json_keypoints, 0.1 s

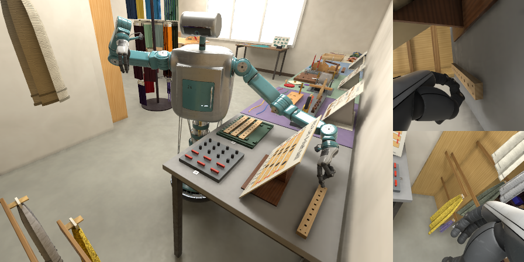R 357 -330 351, 0 0 -100, 95 30 0, 33, tips 15 23 124, 24 71 125, 6 70 125. L 526 695 28, 59 49 -64, -70 71 -10, 0, tips 33 -78 95, 29 -110 121, 6 -40 64. Base. Camera 1258 271 595, -84 -20 -50, -26 97 4
{"right": {"points": [356.6, -330.3, 470.6, 331.6, -338.1, 350.5, 382.0, -322.4, 350.6], "thumb": [14.7, 22.8, 124.4], "index": [23.8, 70.7, 125.1], "middle": [6.1, 70.5, 125.2]}, "left": {"points": [455.5, 637.2, 105.4, 519.5, 702.5, 27.0, 533.4, 688.3, 29.0], "thumb": [32.6, -78.2, 94.5], "index": [29.1, -109.9, 121.1], "middle": [5.6, -39.9, 64.2]}, "base": [0.0, 0.0, 0.000]}

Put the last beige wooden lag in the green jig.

{"right": {"points": [356.1, -330.3, 470.7, 331.3, -338.0, 350.6, 381.6, -322.4, 350.7], "thumb": [14.8, 22.5, 124.5]}, "left": {"points": [459.8, 637.1, 104.7, 524.2, 702.5, 26.7, 538.1, 688.3, 28.8], "thumb": [33.1, -78.6, 95.1], "index": [29.1, -109.8, 121.2], "middle": [5.4, -39.1, 64.5]}}
